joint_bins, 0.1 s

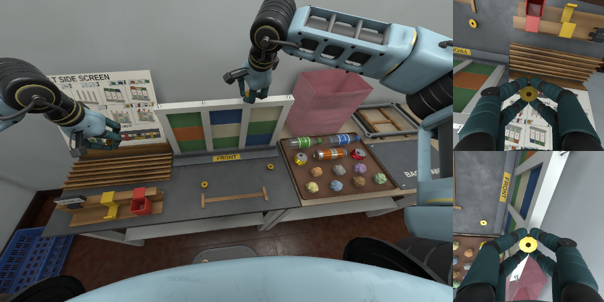R joints 106 38 -92 99 -97 84 -136, 551 -126 353, 39 0 -92, 87 31 37, 3, tips 19 -9 131, 19 10 131, -19 8 130, -19 -8 130. L joints 98 75 -90 121 -95 86 145, 457 300 291, 26 1 -97, -17 99 -4, 0, tips 19 9 130, 19 -8 130, -19 -8 130, -19 9 130. Torso joints 750. Base. Head -6 55. Camera 126 -7 660, 57 -6 -82, -11 -99 0

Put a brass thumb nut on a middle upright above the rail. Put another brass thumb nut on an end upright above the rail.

127 126 127 124 127 126 126 0 128 128 128 128 128 128 128 128 128 128 128 128 131 116 132 126 129 132 136 0 128 128 128 128 128 128 128 128 128 128 128 128 128 128 128 128 128 128
